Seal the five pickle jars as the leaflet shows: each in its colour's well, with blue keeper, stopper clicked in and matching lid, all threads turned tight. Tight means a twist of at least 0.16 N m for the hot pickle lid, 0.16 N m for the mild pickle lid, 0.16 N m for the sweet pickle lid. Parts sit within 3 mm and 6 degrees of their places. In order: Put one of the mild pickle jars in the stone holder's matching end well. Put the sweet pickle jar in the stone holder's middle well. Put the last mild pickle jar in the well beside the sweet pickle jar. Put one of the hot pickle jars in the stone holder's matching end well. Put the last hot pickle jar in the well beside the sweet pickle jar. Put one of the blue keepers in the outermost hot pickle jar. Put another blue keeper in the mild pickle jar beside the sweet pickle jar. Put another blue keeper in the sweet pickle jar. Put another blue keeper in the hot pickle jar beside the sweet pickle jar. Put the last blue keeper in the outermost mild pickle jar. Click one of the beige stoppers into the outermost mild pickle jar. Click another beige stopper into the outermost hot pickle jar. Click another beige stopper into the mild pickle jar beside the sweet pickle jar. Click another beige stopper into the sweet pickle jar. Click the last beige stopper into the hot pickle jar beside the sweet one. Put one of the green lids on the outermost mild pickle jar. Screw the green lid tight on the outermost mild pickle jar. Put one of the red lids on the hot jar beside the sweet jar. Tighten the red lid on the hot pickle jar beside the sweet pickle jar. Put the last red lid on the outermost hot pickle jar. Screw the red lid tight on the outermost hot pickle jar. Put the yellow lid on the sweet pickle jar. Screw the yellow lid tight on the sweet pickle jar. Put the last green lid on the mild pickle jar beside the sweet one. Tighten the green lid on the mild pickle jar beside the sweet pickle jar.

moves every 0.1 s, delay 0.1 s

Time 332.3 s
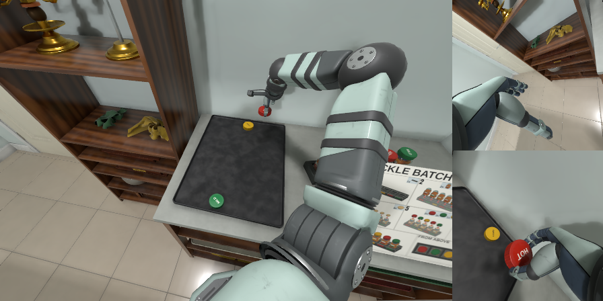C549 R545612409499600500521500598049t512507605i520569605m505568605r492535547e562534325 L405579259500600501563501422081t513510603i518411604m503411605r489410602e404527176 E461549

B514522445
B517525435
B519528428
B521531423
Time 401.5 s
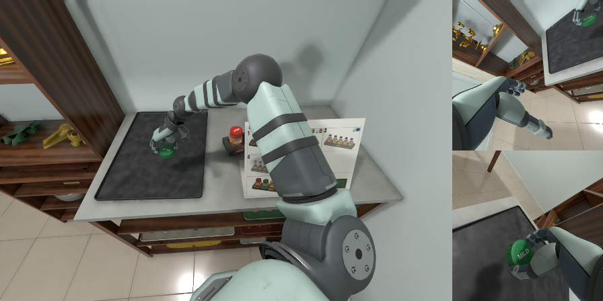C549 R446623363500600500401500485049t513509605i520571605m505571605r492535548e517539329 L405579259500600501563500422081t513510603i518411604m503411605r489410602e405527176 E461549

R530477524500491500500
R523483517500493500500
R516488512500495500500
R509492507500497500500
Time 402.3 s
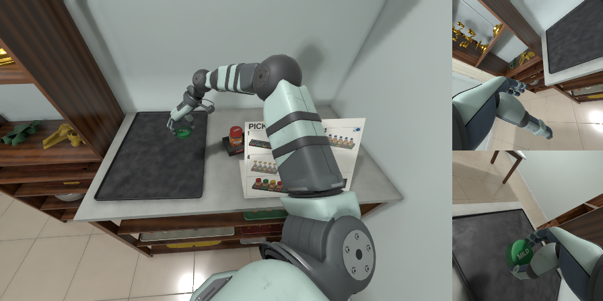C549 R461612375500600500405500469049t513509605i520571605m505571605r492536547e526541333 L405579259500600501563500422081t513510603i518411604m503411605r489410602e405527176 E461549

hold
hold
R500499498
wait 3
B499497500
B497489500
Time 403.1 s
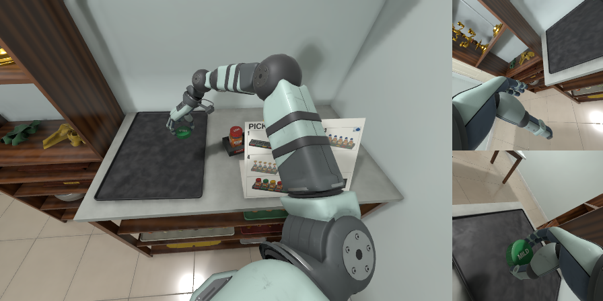C549 R461612375500600500405500469049t513509605i520571605m505571605r492536547e526541332 L405579259500600501563500422081t513510603i518411604m503411605r489410602e405527176 E461549

B494478500
B491466500
B489455499
B486446499
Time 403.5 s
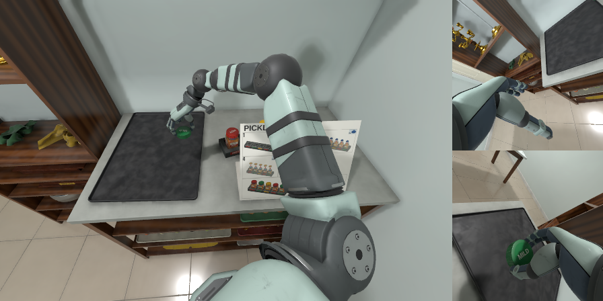C549 R462611375500600501405501469049t513509605i520571605m505571605r492536547e528541333 L406580259501600501563500422081t513510603i518411604m503411605r489410602e407527177 E461549

B484439499
B483435499
R500499498 B483434499
B484436499
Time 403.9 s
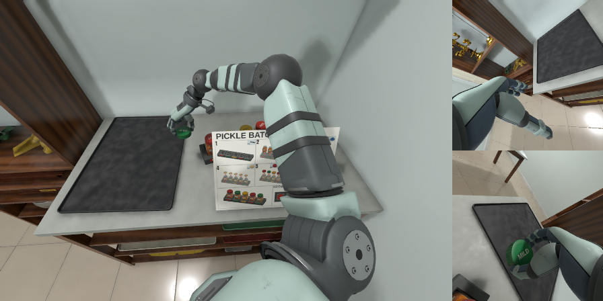C549 R461612375500600500405500469049t513509605i520571605m505571605r492536547e527541333 L405579259500600501563500422081t513510603i518411604m503411605r489410602e406527176 E461549

B484438499
B485443499
B487451500
B490461500
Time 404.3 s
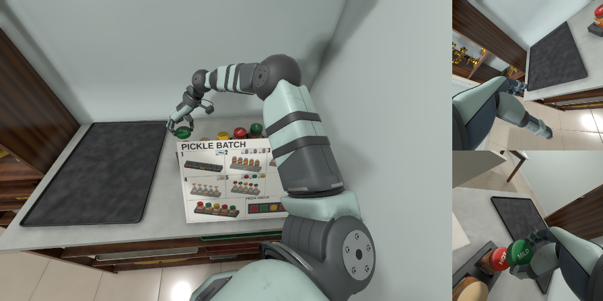C549 R460612375500600500405500469049t513509605i520571605m505571605r492536547e526541332 L405579259500600500563500422081t513510603i518411604m503411605r489410602e405527175 E461549

B493472500
B496484500
hold
hold
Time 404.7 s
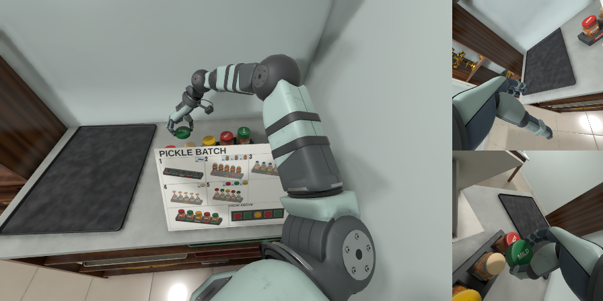C549 R460612375500600500405500469049t513509605i520571605m505571605r492536547e524541332 L404579259500600500563500422081t513510603i518411604m503411605r489410602e404528175 E461549

hold
hold
hold
hold
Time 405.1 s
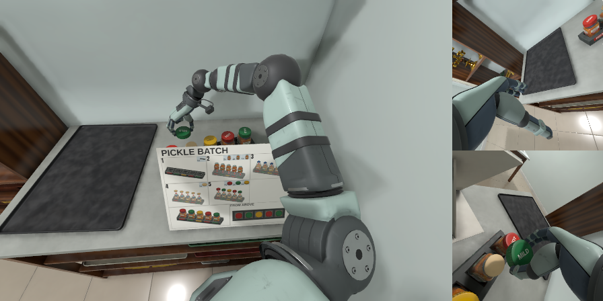C549 R461612375500600500405500469049t513509605i520571605m505571605r492536547e527541333 L405579259500600501563500422081t513510603i518411604m503411605r489410602e406527176 E461549

hold
hold
hold
hold
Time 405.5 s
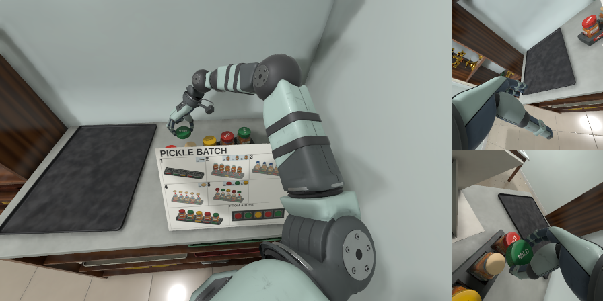C549 R461612375500600500405500469049t513509605i520571605m505571605r492536547e526541332 L405579259500600501563500422081t513510603i518411604m503411605r489410602e405527176 E461549

R504508499
R508517498
R510525498
R510528498
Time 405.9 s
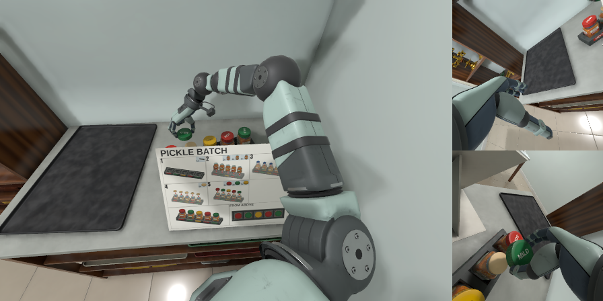C549 R462615375500600500405500469049t513509605i520571605m505571605r492536547e526542333 L405579259500600501563500422081t513510603i518411604m503411605r489410602e405527176 E461549

R507526498
R504521499
R502515499
R501511499
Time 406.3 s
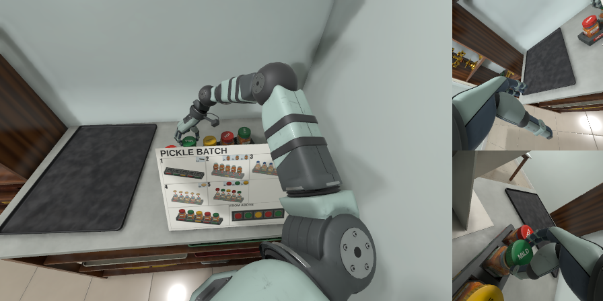C549 R465626374500600500405500469049t513509605i520571605m505571605r492536547e526546335 L405579259500600501563500422081t513510603i518411604m503411605r489410602e405527176 E461549

hold
R500501499
hold
hold
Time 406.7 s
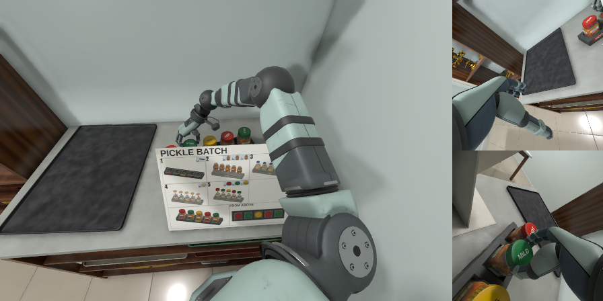C549 R465629374500600500405500469049t513509605i520571605m505571605r492536547e526547335 L405579259500600501563500422081t513510603i518411604m503411605r489410602e405527176 E461549

R501502499
R501504499
R501504499
R501502499500502500500
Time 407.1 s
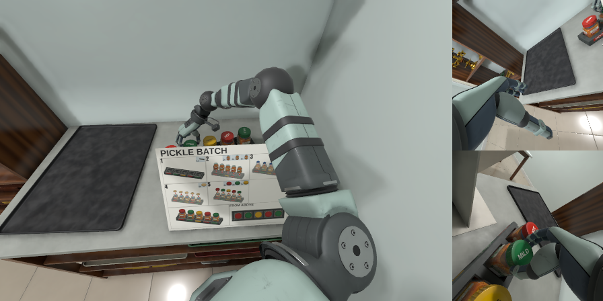C549 R465630374500600500405500469049t513509605i520570605m505570605r492536547e525548336 L405579259500600501563500422081t513510603i518411604m503411605r489410602e405527176 E461549

R500501499500511500500
R500501499500523500500
R500501500500534500500
R500501500500540500500
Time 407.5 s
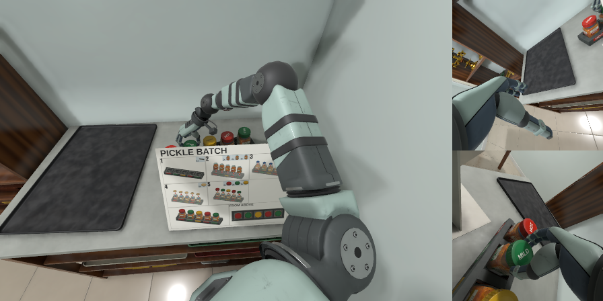C549 R464630375500600500400500490049t513508605i520570605m505570605r492536547e526545335 L405579259500600501563500422081t513510603i518411604m503411605r489410602e405527176 E461549

R500501500500544500500
R500501500500545500500
R500501500500544499500
R500501501500543499500
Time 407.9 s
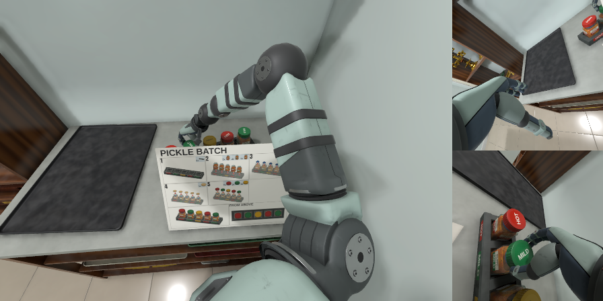C549 R464630375500600500413500550049t512508605i520570605m505570605r492536547e526535330 L405579259500600501563500422081t513510603i518411604m503411605r489410602e405527176 E461549

R500500501501539500500e479494490
R500500500501531500500t503519498m500493500
R500500500501518500500
hold
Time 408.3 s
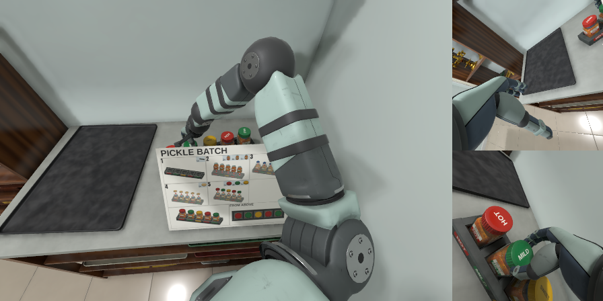C549 R464630375501600500447500585049t512508605i520570605m505570605r492536547e519532325 L405579259500600501563500422081t513510603i518411604m503411605r489410602e405527176 E461549

hold
hold
R500501500t501510499i499496500m500496499
R500502500t499500500i500499500m500499500
Rt500499500i500501500m500501500
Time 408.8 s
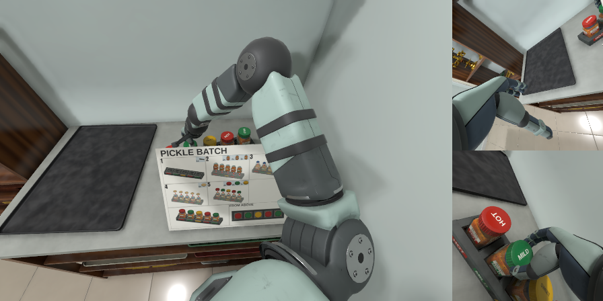C549 R464630375501600501449500586049t513508605i520570605m505570605r492536547e517532324 L405579259500600501563500422081t513510603i518411604m503411605r489410602e405527176 E461549

R501501499499501501500
R501500499t501500500i500502500m500502500
R501499500500498500500i500502500m500502500
R501498499500488500500t500496500i500505500m500505500
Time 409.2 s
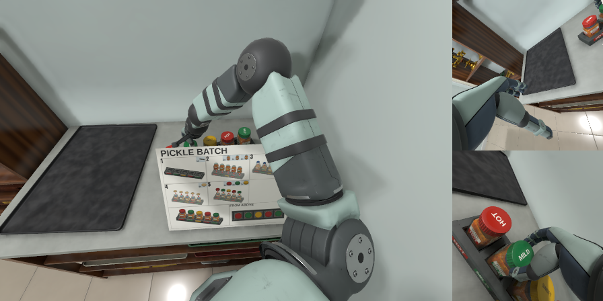C549 R464631375500600500450500587053t512505604i520571605m505571605r492536547e517532324 L405579259500600501563500422081t513510603i518411604m503411605r489410602e405527176 E461549

R502497499500476500500t500493500i500507500m500507500r500499504
R502498499500465501500t500494500r500498505
R502499499500458501500t500497500r500498506
R502500499500455501500r500499505
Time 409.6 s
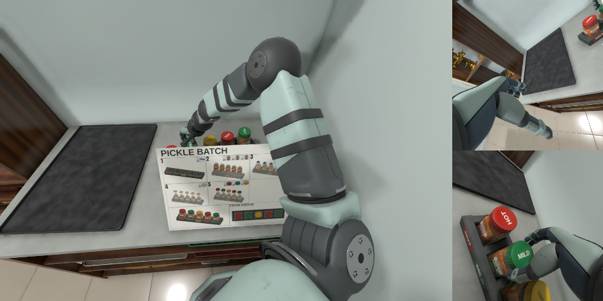C549 R464630375500600500426500568065t512500604i520578605m505578605r492535550e523533327 L405579259500600501563500422081t513510603i518411604m503411605r489410602e405528176 E461549

R501500499500454501500t500501500
R501499499500454501500
R501499499500455500500
R501500499500461500500
